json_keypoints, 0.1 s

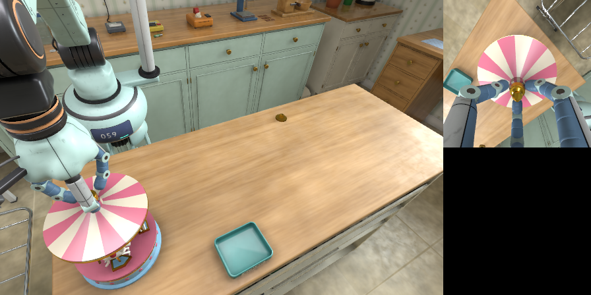R 559 -33 214, 0 0 -100, -98 -22 0, 32, tips 0 -24 146, 20 12 146, -21 12 147. Base. Camera 842 59 548, -62 33 -71, 45 89 3
{"arm": {"points": [558.8, -33.0, 333.6, 583.8, -27.9, 213.5, 533.3, -39.0, 213.7], "thumb": [0.0, -24.2, 146.2], "index": [20.1, 11.9, 146.2], "middle": [-20.6, 12.1, 146.6]}, "base": [0.0, 0.0, 0.000]}

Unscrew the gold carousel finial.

{"arm": {"points": [558.7, -33.1, 333.6, 578.1, -29.1, 213.6, 538.9, -37.9, 213.7], "thumb": [0.0, -15.2, 146.2], "index": [17.1, 9.9, 146.2], "middle": [-16.6, 9.1, 146.6]}, "base": [-0.1, 0.2, 0.000]}
